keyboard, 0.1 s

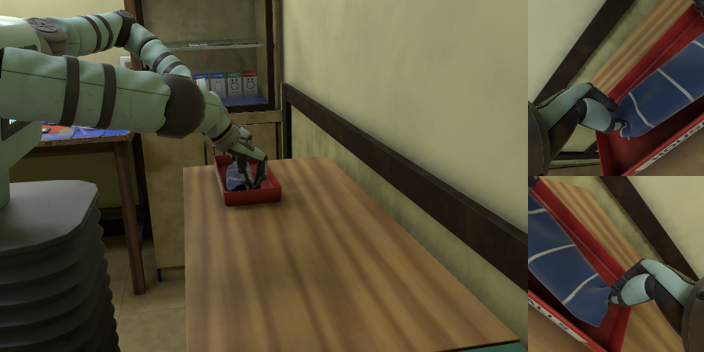R -37 363 992, 0 100 0, 98 0 19, 0, tips 12 32 105, 14 43 105, 2 38 105. L -73 362 1176, 0 100 0, -98 0 -19, 0, tips 12 -29 105, 22 -39 105, 4 -41 105. Base. Camera 1191, -1 32 95, 100 3 0

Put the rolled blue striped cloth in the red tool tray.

R> thumb -1 -4 2 index 0 1 2 middle 0 2 1 L> thumb 0 3 1 index 0 -3 0 middle -1 -3 2
